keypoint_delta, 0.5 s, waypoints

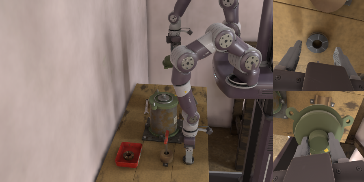R 191 654 1599, 1 100 0, -14 0 99, 44. L 207 946 1072, 1 100 1, 18 -1 98, 74. Base. Camera 1728, -2 48 87, 100 5 0

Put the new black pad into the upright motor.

R501495500497501511500501491 L499525500499501496499498496 B500500500
